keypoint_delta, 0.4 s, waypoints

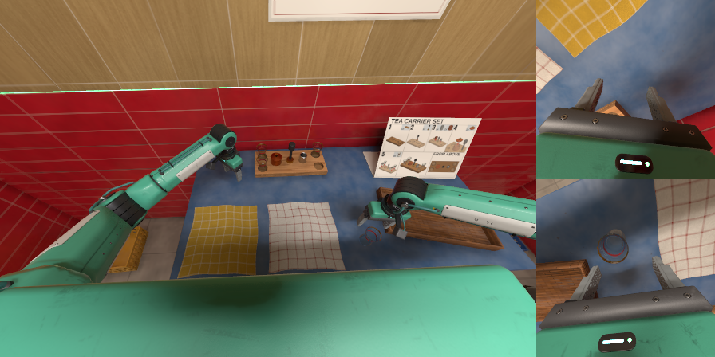R 380 619 262, 0 100 0, -100 0 9, 84. L -155 615 493, 0 100 1, -74 -1 67, 72. Base. Camera 752, 0 80 60, 100 0 0

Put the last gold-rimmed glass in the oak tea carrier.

R517512477501499499501499498 L500500501500501499500500499 B500500500
